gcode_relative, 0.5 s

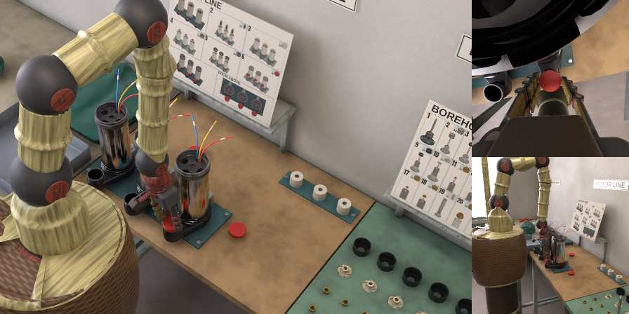R 353 -60 93, 16 -4 -99, -19 -98 1, 50. Base. Camera -481 -851 1594, 56 39 -73, 60 -80 4

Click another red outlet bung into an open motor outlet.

G91 G1 X0.0 Y0.0 Z0.0 A0.0 B0.0 C0.0 S68.4
